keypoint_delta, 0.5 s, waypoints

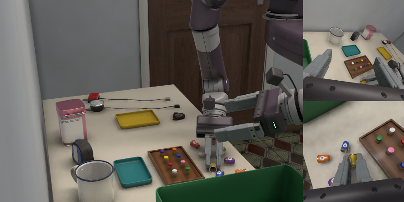R 149 574 954, -10 69 -71, -99 0 14, 17. L 150 381 805, -85 36 39, 33 -22 92, 94. Camera 1394, -1 38 92, 100 2 0

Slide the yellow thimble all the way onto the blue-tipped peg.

R503467502471509511482492501 L500500500500500500500500500
